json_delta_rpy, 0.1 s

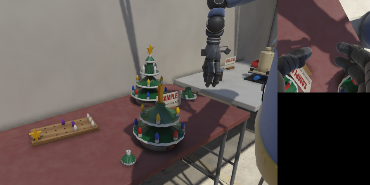R 456 -651 943, -1 1 -100, -60 80 1, 45, tips 0 -35 177, 15 33 178, -15 33 178. Base. Camera 157 336 1268, 55 -75 -37, -81 -59 0

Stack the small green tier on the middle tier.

{"arm": {"position": {"x": 16.2, "y": -17.7, "z": -6.1}}}
